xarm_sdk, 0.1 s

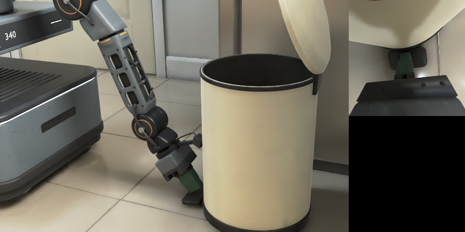R 617 35 35, 58 3 -81, 5 -100 0, 0. Camera 1057 -904 641, -43 82 -38, 90 44 -4
arm.set_servo_cartesian([617.3, 34.9, 35.4, -180.0, -35.7, 2.9])
arm.set_gripper_position(0)

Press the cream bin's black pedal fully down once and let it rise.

arm.set_servo_cartesian([615.5, 34.7, 44.8, -180.0, -35.6, 2.9])
arm.set_gripper_position(362)
